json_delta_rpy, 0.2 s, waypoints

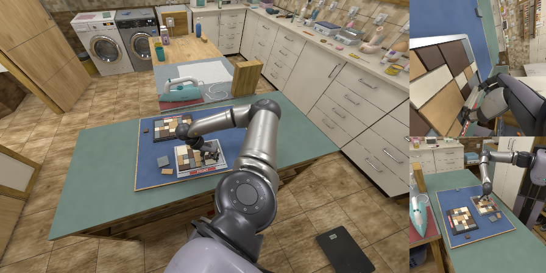R 245 -348 34, -29 28 -91, -70 -72 0, 31, tips 12 9 105, 12 67 105, 5 38 53, -9 37 47. Base. Head -57 52. Camera 90 -64 633, 34 -51 -79, -84 -55 0

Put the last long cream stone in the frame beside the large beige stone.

{"arm": {"position": {"x": 0.6, "y": -0.5, "z": -0.8}, "rotation": {"roll": 0.0, "pitch": 0.0, "yaw": -0.1}, "grip": 0.21, "thumb": {"thumb_x": 0.1, "thumb_y": 1.0, "thumb_z": 0.0}, "index": {"index_x": 0.0, "index_y": -1.0, "index_z": 0.0}, "middle": {"middle_x": 0.0, "middle_y": 0.1, "middle_z": 0.0}, "ring": {"ring_x": 0.0, "ring_y": 0.1, "ring_z": 0.0}}, "base": {"forward": 0.1, "left": 0.0, "turn_left": 0.0}}
